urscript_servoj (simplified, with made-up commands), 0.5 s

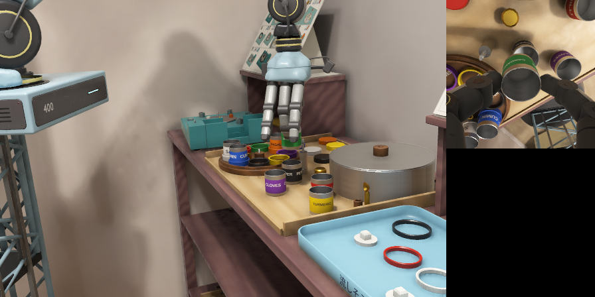R joints -47 41 -33 111 28 39 98, 634 202 142, -1 -7 -100, -18 -98 7, 41, tips 0 -33 176, 30 97 175, 0 31 178, -30 107 171. Torso joints 561. Camera 700 -925 402, -20 95 -26, 98 18 -7
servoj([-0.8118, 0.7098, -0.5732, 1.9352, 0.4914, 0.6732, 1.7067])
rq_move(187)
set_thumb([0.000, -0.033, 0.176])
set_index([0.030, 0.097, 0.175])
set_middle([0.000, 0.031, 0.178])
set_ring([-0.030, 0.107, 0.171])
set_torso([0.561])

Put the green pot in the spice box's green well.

servoj([-0.9820, 0.6715, -0.5286, 1.9344, 0.4245, 0.6817, 1.7214])
rq_move(211)
set_thumb([0.000, -0.021, 0.173])
set_index([0.030, 0.094, 0.176])
set_middle([0.000, 0.014, 0.173])
set_ring([-0.030, 0.107, 0.170])
